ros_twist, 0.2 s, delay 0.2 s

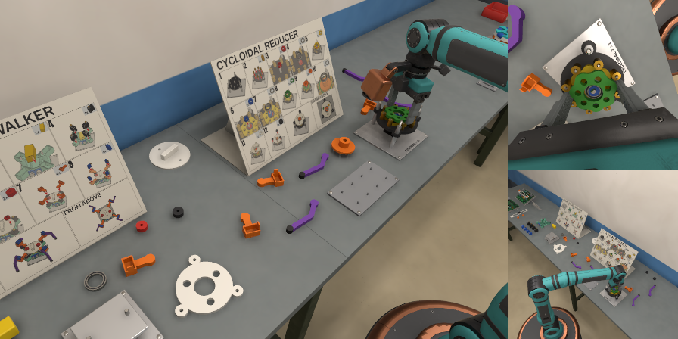R 621 -67 88, -4 3 -100, -100 5 4, 77. Base. Camera -38 772 741, 63 -36 -69, -43 -90 7

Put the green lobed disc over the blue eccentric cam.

twist: {linear: {x: -0.013, y: 0.002, z: -0.002}, angular: {x: 0.02, y: 0.00, z: 0.01}}
gripper: {position: 0.067}
cmd_vel: {linear: {x: 0.000, y: 0.000}, angular: {z: 0.00}}
